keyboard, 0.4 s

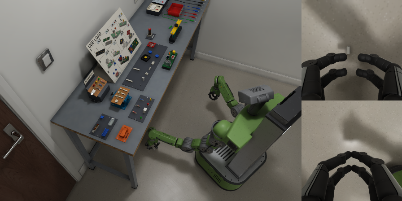R 587 1766 1296, 0 100 0, 78 0 -63, 0, tips 18 -7 146, 18 6 146, -18 5 146, -18 -8 146. L 5 1928 872, 1 100 -1, -90 0 -43, 20, tips 18 19 130, 18 -17 130, -18 -17 130, -18 17 130. Base. Camera 1997, 0 81 58, 100 1 0

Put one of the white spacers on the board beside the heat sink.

L> f21 w7
